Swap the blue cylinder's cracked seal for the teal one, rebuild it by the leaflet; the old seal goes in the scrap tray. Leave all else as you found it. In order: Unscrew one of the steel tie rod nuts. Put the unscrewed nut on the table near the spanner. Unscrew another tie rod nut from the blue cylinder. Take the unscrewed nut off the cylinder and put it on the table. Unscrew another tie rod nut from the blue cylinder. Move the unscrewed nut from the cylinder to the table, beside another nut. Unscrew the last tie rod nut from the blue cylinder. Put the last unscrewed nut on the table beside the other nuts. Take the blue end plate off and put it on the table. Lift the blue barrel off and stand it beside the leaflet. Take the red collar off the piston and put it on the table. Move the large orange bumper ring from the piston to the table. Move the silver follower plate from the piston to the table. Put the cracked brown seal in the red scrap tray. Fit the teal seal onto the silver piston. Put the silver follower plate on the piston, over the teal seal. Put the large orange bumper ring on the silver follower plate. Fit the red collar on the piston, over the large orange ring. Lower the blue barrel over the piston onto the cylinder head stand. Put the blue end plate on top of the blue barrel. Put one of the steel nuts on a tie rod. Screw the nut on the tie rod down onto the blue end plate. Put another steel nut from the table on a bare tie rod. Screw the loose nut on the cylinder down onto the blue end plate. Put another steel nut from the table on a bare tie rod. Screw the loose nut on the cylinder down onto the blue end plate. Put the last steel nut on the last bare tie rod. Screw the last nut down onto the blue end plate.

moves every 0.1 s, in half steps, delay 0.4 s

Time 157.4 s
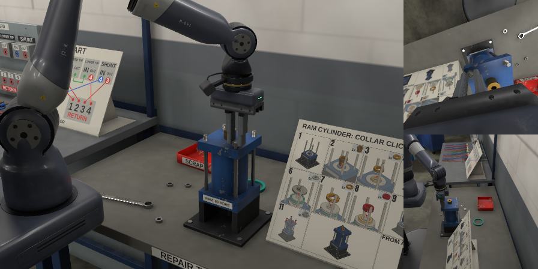C521 R520608511499600500412500548017e447506501

R498496504502396500500
R498496504500396500500
R498496504500420500500
R500498504500460500500
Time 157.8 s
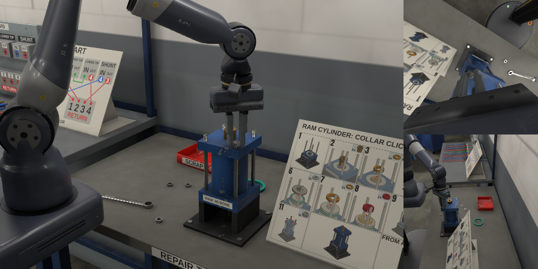C521 R520607511500600499404500472017e447506501

R500498504502490500500
hold
hold
hold
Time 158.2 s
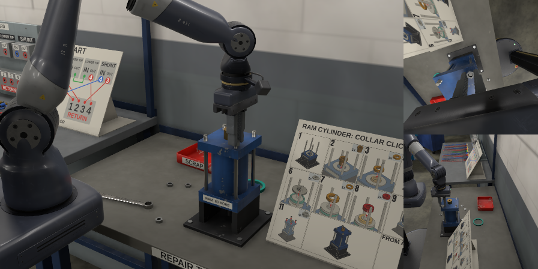C521 R519607511500600499446500416017e447506501

R500486504
R498472504
R496466506500510500500
R491468511500520500500
R479476521500526500500
